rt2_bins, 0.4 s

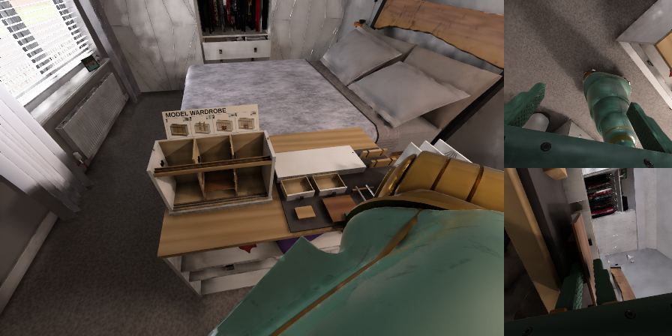R 122 -581 810, 81 -58 -1, 1 0 100, 16. L 390 269 1133, 0 0 -100, 0 -100 0, 110. Base. Head -43 46. Camera 93 -55 1482, 51 -47 -72, -68 -73 0

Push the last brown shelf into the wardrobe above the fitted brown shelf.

0 128 128 128 128 129 128 255 128 128 128 128 128 128 0 128 128 128 128 128
